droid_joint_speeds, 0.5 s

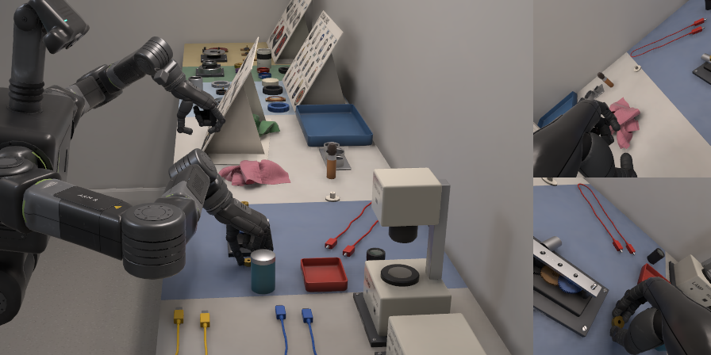R joints 99 43 -91 124 -129 85 -95, 484 -119 15, 0 0 -100, 100 -2 0, 11, tips 15 31 124, 24 57 125, 6 57 125, -10 43 56, -22 42 51. L joints 75 78 -35 136 78 -93 52, 399 302 138, 0 0 -100, -100 0 0, 22, tips 17 -21 107, 17 -72 107, 6 -43 75, -10 -40 66, -22 -39 60. Torso joints 174. Base. Camera 381 -1491 733, 9 93 -37, 99 -10 0

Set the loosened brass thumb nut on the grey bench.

[0.00, -0.01, 0.00, -0.01, 0.00, 0.02, 0.03, 0.82, 0.000, -0.028, 0.006, 0.003, 0.022, 0.005, 0.000, 0.019, 0.004, 0.000, 0.000, 0.000, 0.000, 0.000, 0.000, 0.00, 0.00, 0.00, 0.00, 0.00, 0.00, 0.00, 0.77, 0.000, 0.000, 0.000, 0.000, 0.000, 0.000, 0.000, 0.000, 0.000, 0.000, 0.000, 0.000, 0.000, 0.000, 0.000, 0.000, 0.000, 0.000, 0.000]
